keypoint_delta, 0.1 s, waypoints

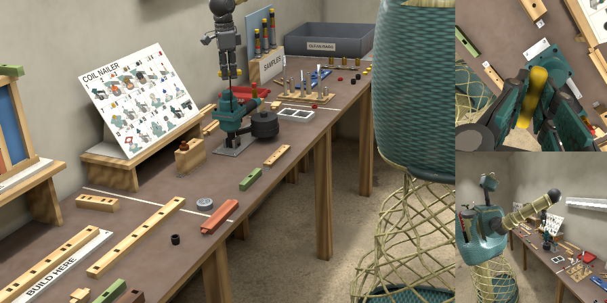R -46 544 1806, 0 100 0, -14 0 99, 17. Base. Camera 845, -4 42 91, 100 9 0

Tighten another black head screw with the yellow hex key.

R498500501511500525488500474 B500500499
